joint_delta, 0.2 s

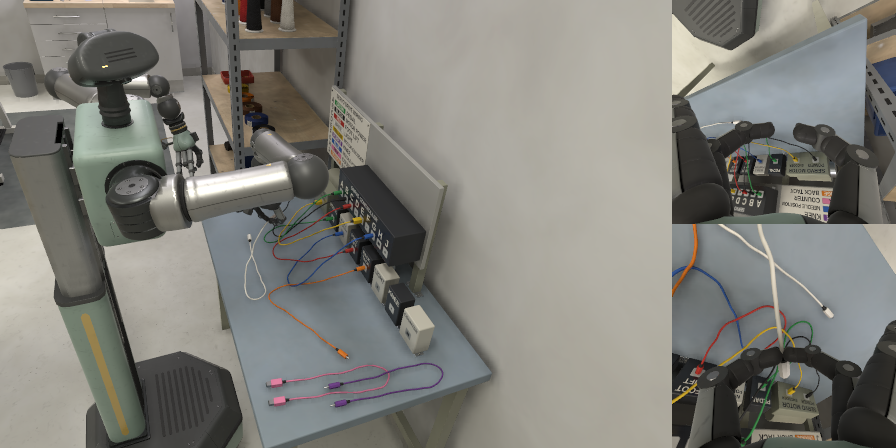R joints 100 14 -100 115 -69 -2 64, 423 48 156, 9 19 -98, -61 79 9, 0, tips 0 -11 129, 23 104 128, 0 7 131, -23 103 128. L joints 89 125 -93 137 -67 10 -18, 266 441 154, 28 -27 -92, 52 85 -9, 18, tips 0 19 129, 23 -101 131, 0 -17 130, -23 -96 135. Torso joints 744. Base. Camera 99 -1102 1020, 36 73 -59, 92 -39 8

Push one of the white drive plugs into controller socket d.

R535519484454500539536500t500506496i500500500m500490494r500500500 L500500502501498501501500t500499499i500497497m500500500r500495496 T499 B500500500
